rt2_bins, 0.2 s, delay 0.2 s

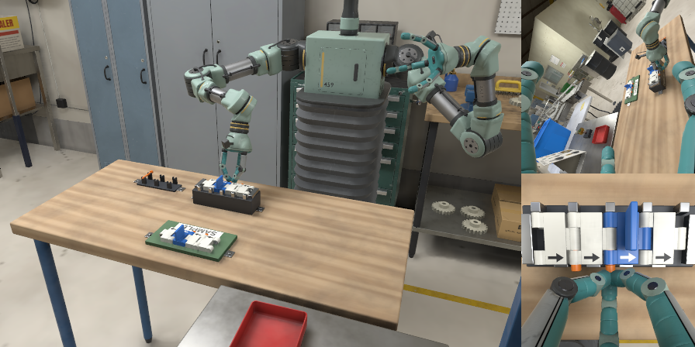R 535 -236 964, 35 0 -94, -47 -86 -18, 0, tips 0 -3 145, 4 6 146, -6 5 146. L 376 221 1321, 49 -86 -12, -83 -42 -37, 142, tips 0 82 147, 71 -41 147, -71 -41 147. Base. Camera 1649 290 1571, -84 -33 -43, -36 93 -1

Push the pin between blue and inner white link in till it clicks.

0 128 128 129 128 128 128 173 128 128 128 128 128 128 128 128 128 128 128 128 128 128 128 0 128 128 128 128 128 128 128 128 128 128 128 128
